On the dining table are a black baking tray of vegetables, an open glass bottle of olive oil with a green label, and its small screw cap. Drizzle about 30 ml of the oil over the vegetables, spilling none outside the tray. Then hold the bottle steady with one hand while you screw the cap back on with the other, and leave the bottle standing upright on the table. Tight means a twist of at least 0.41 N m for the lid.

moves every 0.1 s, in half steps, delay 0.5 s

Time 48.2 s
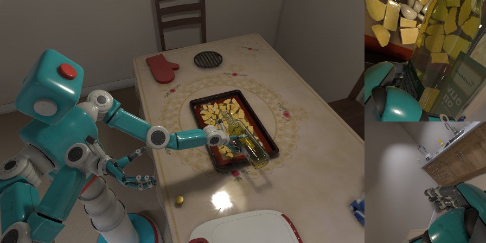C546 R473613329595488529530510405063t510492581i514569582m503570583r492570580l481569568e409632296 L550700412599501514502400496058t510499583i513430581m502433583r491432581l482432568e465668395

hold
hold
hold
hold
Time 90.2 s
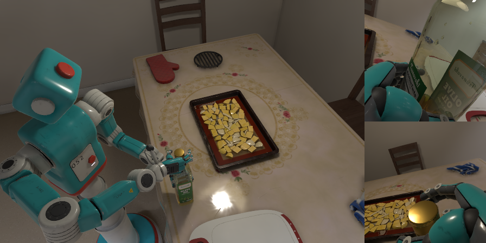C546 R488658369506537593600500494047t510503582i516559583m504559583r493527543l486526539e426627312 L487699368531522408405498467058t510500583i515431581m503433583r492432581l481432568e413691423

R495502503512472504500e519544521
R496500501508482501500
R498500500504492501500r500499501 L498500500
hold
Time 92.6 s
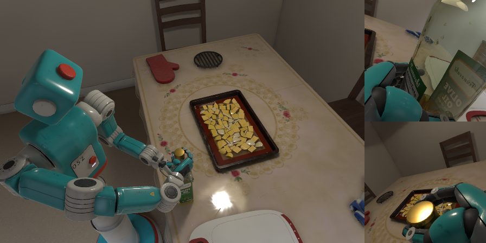C546 R487658370468521593595500532020t511515582i515544582m505545583r493526542l486526538e432634322 L487699368531522408405498467058t511500583i514431581m503433583r492432581l481432568e413692423

Rr500500498l500500499
hold
hold
R496496499
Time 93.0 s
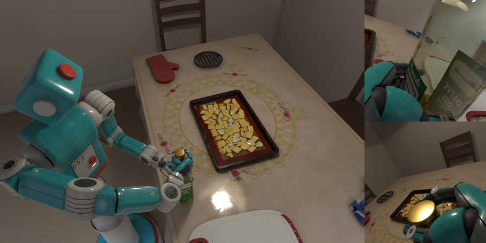C546 R487658370468521593595500532019t511515582i516543582m505544583r493527540l486526536e432634322 L487699368531522408405498467058t511500583i514431581m503433583r492432581l481432568e413692423

Rt500517495i499492498m499491496r500501499l500501499
hold
hold
Rr500501499
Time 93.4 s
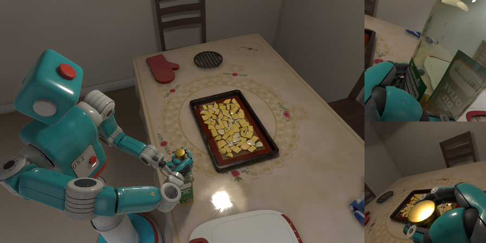C546 R487658370468521593595500532018t511516582i516543582m504544583r493527538l486526535e432634322 L487699368531522408405498467058t511500583i514431581m503433583r492432581l481432568e413692423

R496498497500502500500
R496498497500510500500
R496498497500518500500e488498470
R494498499500528500500
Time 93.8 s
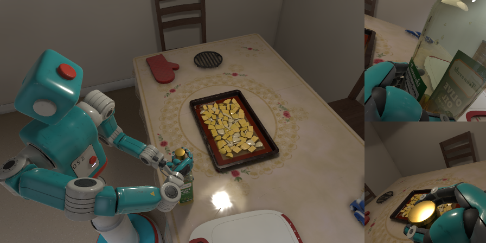C546 R487657370468521593595500532019t510515582i516543582m503545583r493528537l486527534e432634322 L487699368531522408405498467058t511500583i514431581m503433583r492432581l481432568e413692423

R496498499500536500500
R496498499500540498500t502518495l500501500
R494500499500540500500
R494500499500540500500
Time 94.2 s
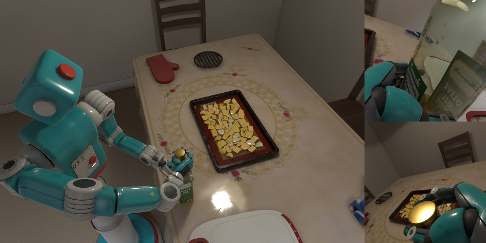C546 R488657370474521594597500526019t510515582i516543582m503544583r493529537l486527534e431633319 L487699368531522408405498468058t511500583i514431581m503433583r492432581l481432568e413692423

R494500501498540500500i498492498
R496500501498540500500e475604494
R496498499500540500500
R498498500500542500500t502519494i499491497
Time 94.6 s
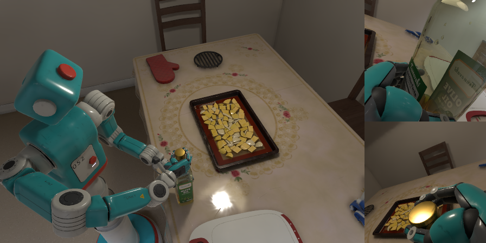C546 R488657370497520598600500503019t510515582i516543583m503544583r493529537l486528534e426636310 L487699368531522408405498468058t511500583i514431581m503433583r492432581l481432568e413692423

R498500500500542500500
R498498500500542500500t502520493m500490496
R498498500500542500500t503522492i499490497m500488496e503538537
R498498502500542500500t502518494i499492497m500490496
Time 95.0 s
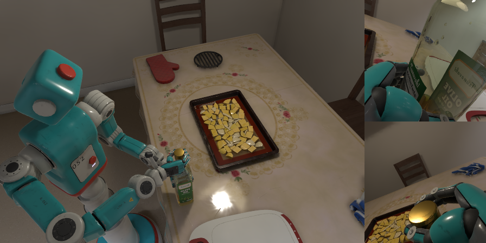C546 R488658370528521594596500471019t510515582i515543583m503545583r493529537l486528534e420656308 L487699368531522408405498468058t510500583i514431581m503433583r492432581l481432568e413691423

R496498501500540500500
R496498501502540500500t502519494i499491497
R496498499500540500500t502522492i499490497m500489495
R496498501500540500500t503524491i499489497m500488495e514502539
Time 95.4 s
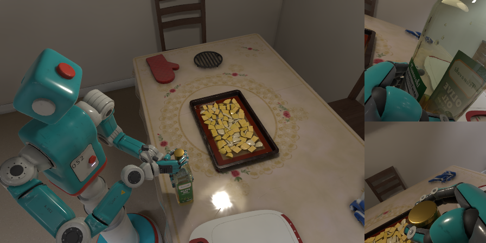C546 R489658369554521581583500444018t510516582i515543582m504544583r493529537l486528534e419668316 L487699368531522408405498468058t510500583i514431581m503433583r492432581l481432568e413691423

R498498502500540500500e524486530
R498498502500540500500i498489496e528476527
R496498501500540500500e530470527
R496498501500540500500e530466531
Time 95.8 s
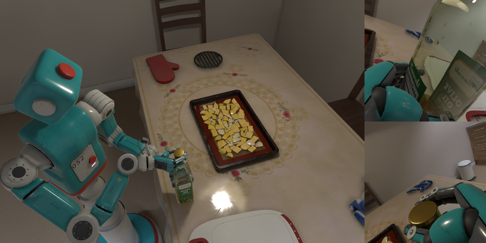C546 R489658369573521565566500425018t510515582i515543582m504544583r493529537l486528534e421673325 L487699368531522408405498468058t510500583i514431581m503433583r492432581l481432568e413691423

R496498499500540498500e527468532
R496498499500532500500
R496498499500522500500
R496498499500512500500
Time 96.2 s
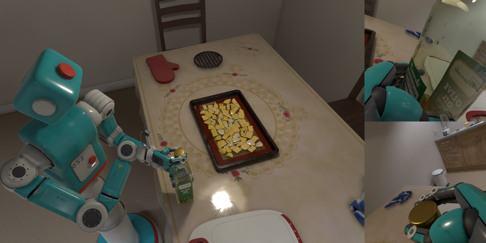C546 R490658369590521538539500408017t510516581i515543582m504544583r493529537l486528534e426669331 L487699368531522408405498468058t510500583i514431581m503433583r492432581l481432568e413691423

hold
hold
Rt502517495i499492498m499491497
Rt500505499i500498499m500497499
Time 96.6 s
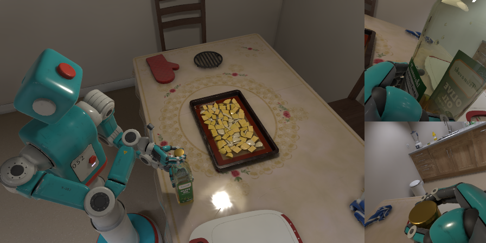C546 R490658368596521517517500401017t510516581i515543582m504544583r493529537l486528534e430665337 L487699368531522408405498468058t510500583i514431581m503433583r492432581l481432568e413691423

Rt500499500i500501500m500501500
R498498500t500497500i500503500m500503500
Rt500496500i500505500m500506499
Rt500486500i500515500m500515499r500500502l500500502
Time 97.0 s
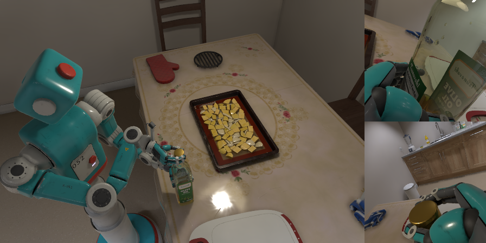C546 R490658368597521515515500401017t510516581i515543582m504544583r493529537l486528534e430664338 L487699368531522408405499468058t510500583i514431581m503433583r492432581l481432568e413691423

R496498499t500489500i500513500m500512499r500499503l500499502
Rt500494500i500508500m500507500r500498505l501498504
Rr500499503l500499502
Rr500499502l500500502
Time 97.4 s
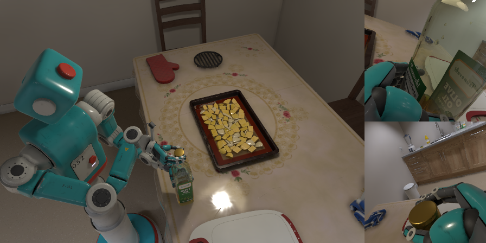C546 R490658368597521515515500401024t510513582i515546583m504547583r493529537l486528534e430664338 L487699368531522408405498468058t510500583i514431581m503433583r492432581l481432568e413691423

R498498500500498500500r500500503l500500501
R498498500500490500500
R498498498500480500500r500500504l501499502
R498500498500472500500r500499504l500500501e494494457
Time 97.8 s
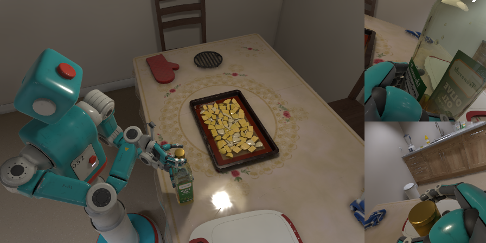C546 R490658368597521515515500401047t510502582i515559583m504559583r494527541l486526537e430664338 L487699368531522408405498467058t511500583i514431581m503433583r492432581l481432568e413691423

R498500498500466500500l500500501
R498498498500464500500
R496498497500462498500
R496498499500462498500e485492453
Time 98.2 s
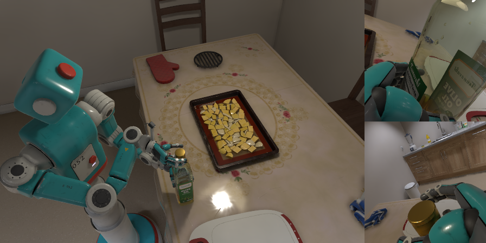C546 R490658368595521521522500402047t510503582i515559583m504559583r494527543l486526539e429665335 L487699368531522408405498467058t511499583i514431581m503433583r492432581l481432568e413691423

R498498498500462500500
R498498498500462500500
R498498498500464500500r499500500
R498498500500464500500
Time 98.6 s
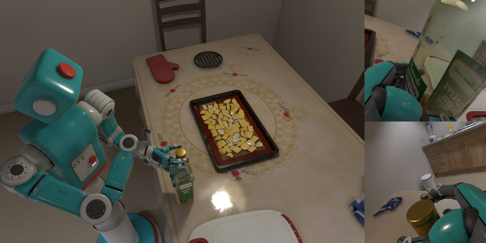C546 R489658369587521545546500411046t510503582i515559583m504559583r494526546l486526539e427664326 L487699368531522408405498467058t511499583i514431581m503433583r492432581l481432568e413691423

R498498500500464500500r500500499
R498498500500462500500
R498498498500462500500
R498498498500462500500r500501499
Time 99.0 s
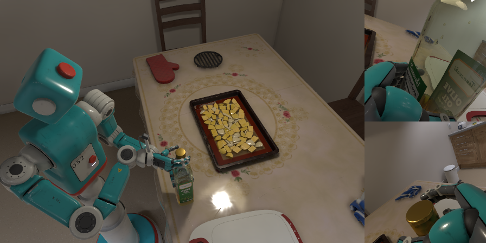C546 R489658369574521564565500424046t510503582i515559583m504559583r494526546l486526539e424662317 L487699368531522408405498467058t511499583i514431581m503433583r492432581l481432568e413691423

R498498500500464500500
R498500500500464500500r500501499
R498500500500464500500r500501500
R498498500500462500500
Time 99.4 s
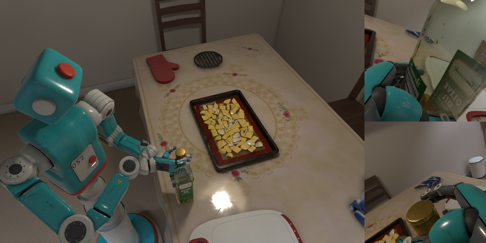C546 R489658369555521581583500444046t510503582i515559583m504559583r493526544l486526539e421659311 L487699368531522408405498467058t511499583i514431581m503433583r492432581l481432568e413691423

R498498500500464500500 Lt502452488m501516499
R498498500500470498500
R498498500500476500500
R496498501500486500500r500499500
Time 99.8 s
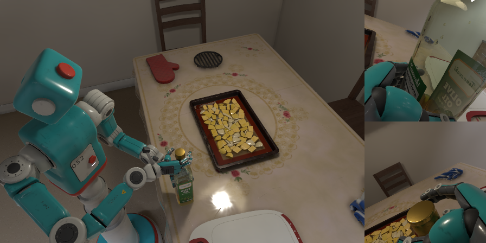C546 R488658370532521592595500467046t510503582i515559583m504559583r493527543l486526539e421651307 L487699368532522408405498467058t511499583i514431581m503433583r492432581l481432568e413691423

hold
hold
Rt500506500i500495500m500495500
hold
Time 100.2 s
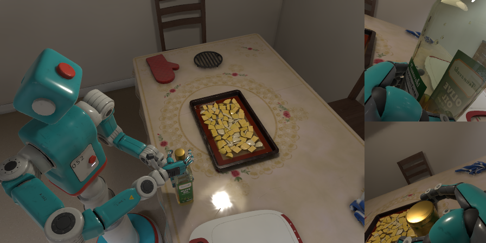C546 R488658369508521597600500492046t510503582i515559583m504559583r493527543l486526540e424641308 L487699368532522408405498467058t510500583i514431581m503433583r492432581l481432568e413691423

Rt500506500i500496500m500495500
Rt500505500i500495500m500495500
Rt500505500i500495500m500495500
Ri500495500m500495500
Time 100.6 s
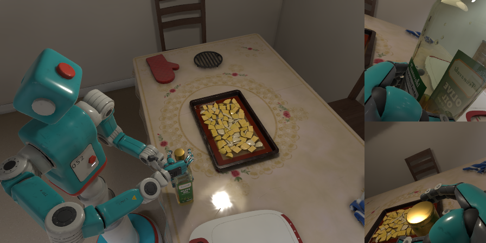C546 R488658369506521598600500494044t510504582i515558583m504558583r493526543l486526540e424640309 L487699368532522408405498467058t510500583i514431581m503433583r492432581l481432568e413691423

Rt500504500i500495500m500495500
Rt500499500i500495500m500495500
R498498500i500495500m500494500
Ri500494500m500500499
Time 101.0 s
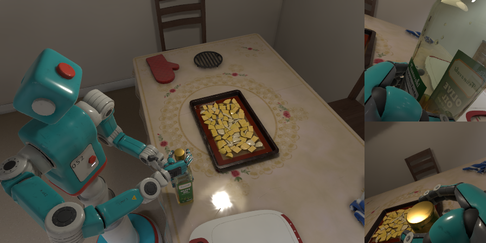C546 R488658369506521598600500494030t510511582i515551583m504551583r493526543l486526540e424640309 L487699368532522408406498467058t510500583i514431581m503433583r492432581l481432568e413691423

Rt501513498i500496499m500495498
Rt503531489i499489496m499488494r500500499l500500498
Rt506541477i498482491m499480490r500500498
Rt506539475i497480490m499480489r500500498l501500498 Lt504452487i498526502
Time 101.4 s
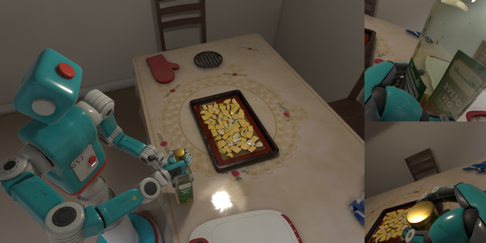C546 R488658369506521598600500494026t510511582i515546583m504547583r493526543l486526540e424640309 L486699368531522408405498467058t510500583i514431581m503433583r492432581l481432568e413691423

Rt505539475i495480491m499479489r500500498
Rr500501499l501500498
Rr500501499
Rt505538475
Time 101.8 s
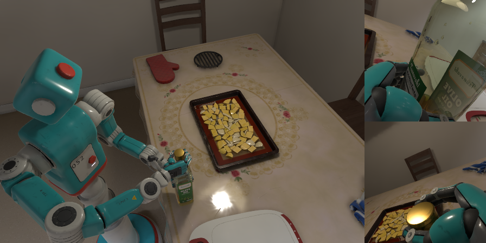C546 R488658369506521598600500494020t510514582i516543583m504545582r493527542l486526538e424640309 L487699368531522408405498467058t510500583i514431581m503433583r492432581l481432568e413691423

hold
Ri495480490l500500499
hold
hold
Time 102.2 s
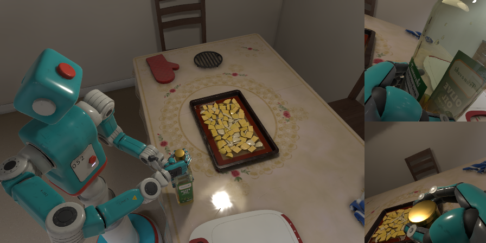C546 R488658370505521598600500494017t511516581i518542582m505544582r493529539l486526536e424640309 L487699368531522408405498468058t510499583i514431581m503433583r492432581l481432568e413691423

R496498499500504500500
R496498499500514500500
R494498499500524500500
R494498499500532500500
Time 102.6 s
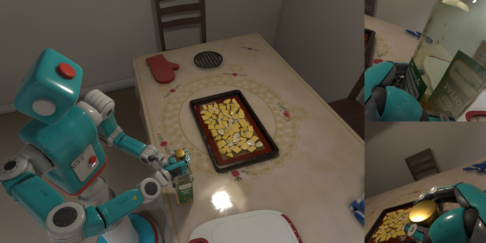C546 R488658370506521598600500494016t511517581i516542582m505544582r493530539l486526535e424640309 L487699368531522408405498468058t511499583i514431581m503433583r492432581l481432568e413691423

R496498501500536502500
R496498499500538502500e491554509
R496498499498538500500
R496498499500540500500
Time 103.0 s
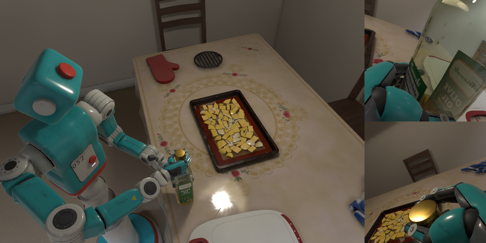C546 R488658370512521597599500488016t511517581i515542582m505544582r493530539l486526535e423645307 L487699368531522408405498468058t511499583i514431581m503433583r492432581l481432568e413691423

R496498501500538500500
R496498501500536500500
R496496499500532500500
R496496499500528500500
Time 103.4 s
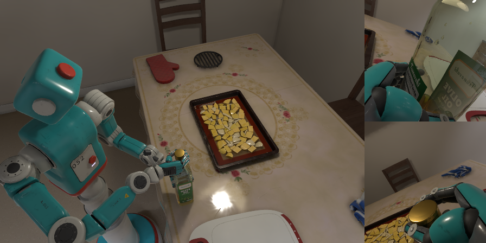C546 R489658369539521590592500460016t511517581i515542582m505544582r493530539l486526535e420657309 L487699368531522408405498468058t511499583i514431581m503433583r492432581l481432568e413691423

R496496499500524500500e509506520
R496498499500522500500
R496498501500520500500
R494498501500520502500
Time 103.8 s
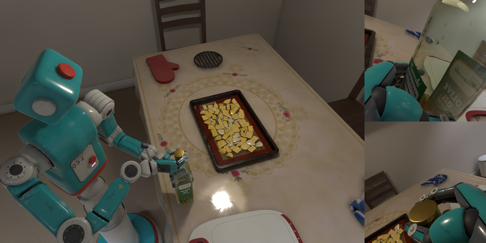C546 R489658369561521577578500438016t511517581i515542582m505544582r493530539l486526535e421664315 L487699368531522408405498468058t510499583i514431581m503433583r493432581l481432568e413691423

R496498499500520502500
R496496499500518500500
R496496499500520500500t504537476l500501499
R496496499500520500500
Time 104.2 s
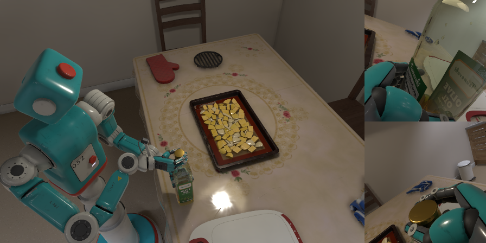C546 R489658369572521566567500426016t511517581i515542582m505544582r493530539l486526535e422666319 L487699368531522408405499468058t510499583i514431581m503433583r493432581l481432568e413691423

R496498499500520500500e511494518
R496498499500520500500 Lt505452487m499516499
R496496499502520500500e514488516
R496496499502520500500
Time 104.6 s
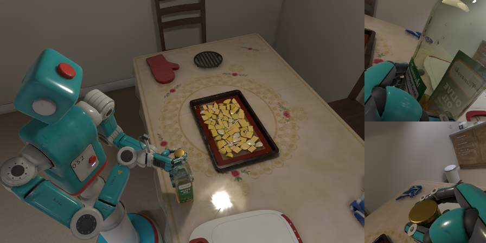C546 R489658369580521557558500419016t511517581i515542582m505543582r493530539l486526535e424668324 L487699368531522408405498468058t510499583i514431581m503433583r493432581l481432568e413691423

R496496499500518500500e514488516
R494496499500514502500
R496496499500510502500
R496496499500508500500i497482491l500501500
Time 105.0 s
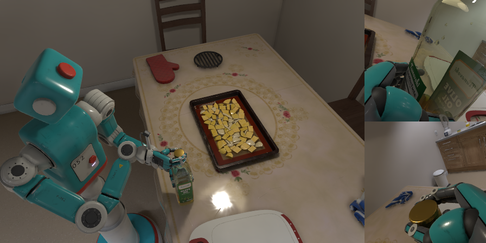C546 R490658369587521544545500411015t510517581i515542582m505543583r493530539l486527534e426667327 L487699368531522407405498468058t510500583i514431581m503433583r493432581l481432568e413691423

R496496499500508500500
R494496499502508500500e507492507
R496496499502508500500e507490507
R496496499500508500500e507492509
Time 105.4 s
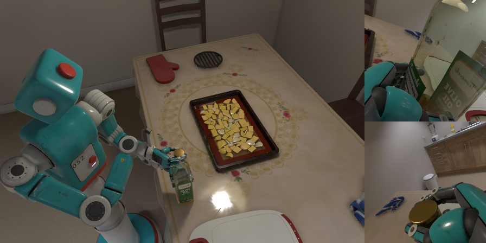C546 R490658369591521536537500407015t510517581i515541582m505542582r493530539l486527534e428665330 L487699368531522407405498468058t510500583i514431581m503433583r493432581l481432568e413691423

R496496499500510500500e505494509
R496496499500510500500e507494509
R496496497500510500500e505494509 Lt507452487r499505501
R496496499500508500500e505494509
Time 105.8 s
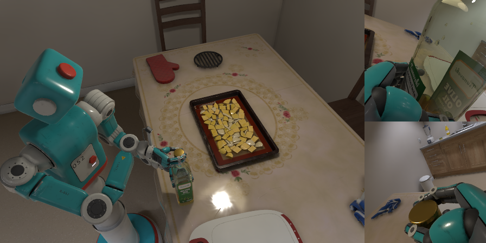C546 R489658369592521533533500406015t510517581i518541582m505542582r493530539l486528534e428665331 L487699368530522407405498468058t510500583i514431581m503433583r493432581l481432568e413691423

R496496499500508500500
R494496499500510500500
R494496499502510500500
R496496499502510500500
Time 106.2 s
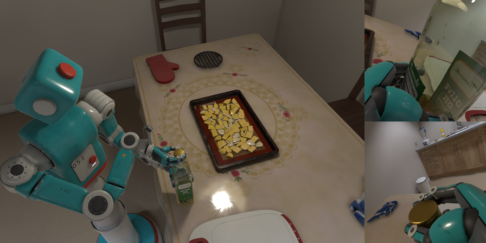C546 R490658368594521528528500404015t510517581i518541582m505542583r493530539l486528534e429664332 L487699368530522407405498469058t510500583i514431581m503433583r492432581l481432568e413691423

R496496499500510502500
R496496497500510502500
R494496497500512500500
R494496499500516500500
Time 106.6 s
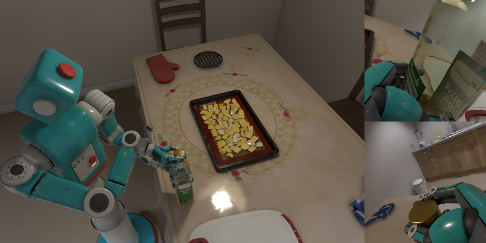C546 R490658368595521524524500403015t510517581i518541582m505541583r493530539l486528534e430663334 L487699368530522407405499469058t510500583i514431581m503433583r492432581l481432568e413691423

R494496501500516500500
R496496499
hold
hold
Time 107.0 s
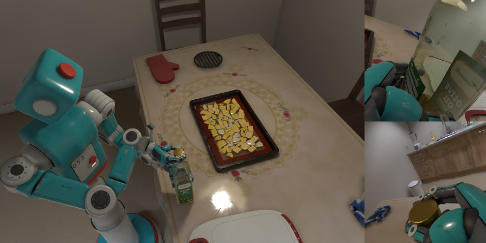C546 R490658368596521519519500402014t510517581i518541582m505541583r493530539l486528534e430663336 L487699368530522407405499469058t511500583i514431581m503433583r492432581l481432568e413691423

hold
Rt507536476i495482491
Rt504528486i496487494m498488493r500499500
Rt501509498i499496499m499496498r500499500
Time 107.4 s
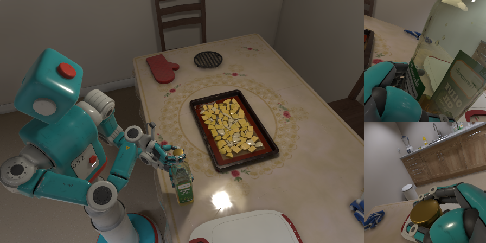C546 R490658368597521512513500401013t510518581i518540582m505541582r493530539l486528534e431663338 L486699368530522407405499469058t510500583i514431581m503433583r492432581l481432568e413691423

Rt500499500i501501500m501501500r500500501
Rt500497500i501503500m501503500r500500501
Rt500496500i501504500m501506499
Rt500485500i501516500m500518498r500499501l500500502
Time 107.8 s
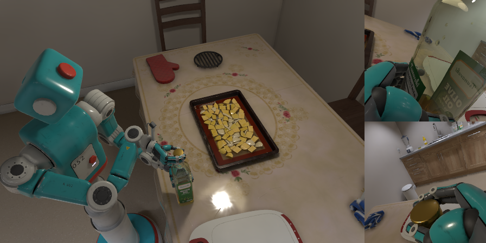C546 R490658368597521512513500401013t510518581i517541582m505541583r493530539l486528534e431663338 L487699368530522407405499469058t510500583i514431581m503433583r492432581l481432568e413691423

Rt500484500i499517500m499518498r500498502l500499503
Rt500492500i498511500m499510500r501497503l501498503
Ri497503500m499501500r501497503l500499503 L498502500t505452487r500505501
Rt500503501m499498501l500499502
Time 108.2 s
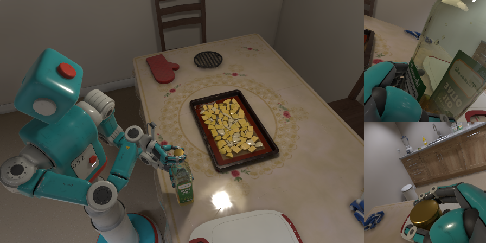C546 R490658368597521512512500401022t510513581i519545582m506546583r493530540l486528534e431663338 L487699368531522408405499468058t511499583i514431581m503433583r492432581l481432568e413691423

R496498499500498500500r500499502
R496498499500492500500l500500501
R498500498500482500500i500499500 Lt503452487m500516499
R498500498500474500500 L496500499
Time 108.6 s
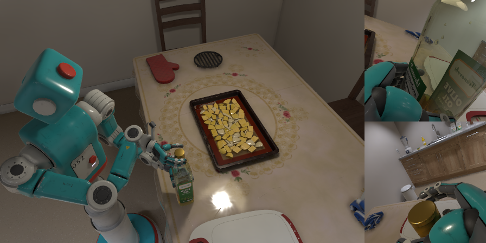C546 R490658368597521511512500401049t510501581i517560582m505561582r494527543l486526537e431663339 L487699368531522408405499468058t511499583i514431581m503433583r492432581l481432568e413691423

R496500497500468500500
R496498497500466500500e491496454 L496500499500500502500
R496498497500466500500r499500500
R498498500500466500500e484504459
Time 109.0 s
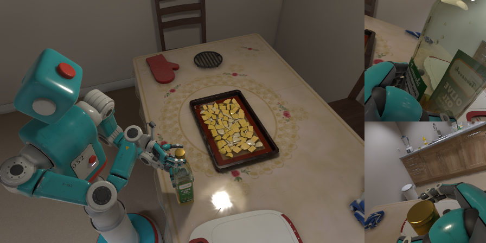C546 R489658368596521517518500402047t510503582i516559582m504559583r494526544l486526539e430663336 L487699368531522408405499468058t512499583i514431581m503433583r492432581l481432568e413691423

R498498498500466500500r500501499
R496498497500464500500
R496498497500464500500
R498500498500466500500
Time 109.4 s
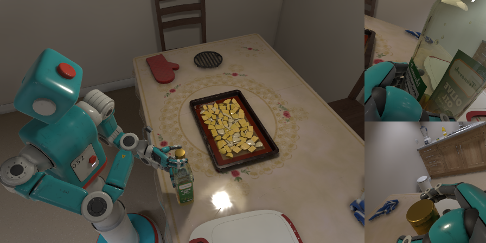C546 R489658368591521536537500407046t510503582i516559582m504559583r494526544l486526539e428663327 L487699368531522408405499468058t511499583i514431581m503433583r492432581l481432568e413691423

R498500500500468500500
R496498499500472500500
R496498497500478498500
R498498498500488498500
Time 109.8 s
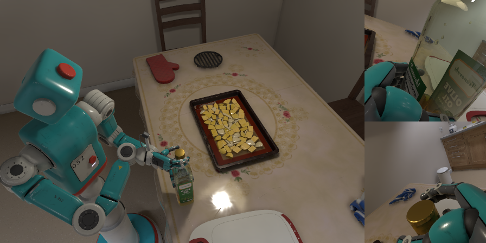C546 R489658369577521560562500421046t510503582i516559582m504559583r493527543l486526539e424664319 L487699368531522408405499468058t511499583i514431581m503433583r492432581l481432568e413691423

hold
hold
Rt500503500i500494500m500495500
hold
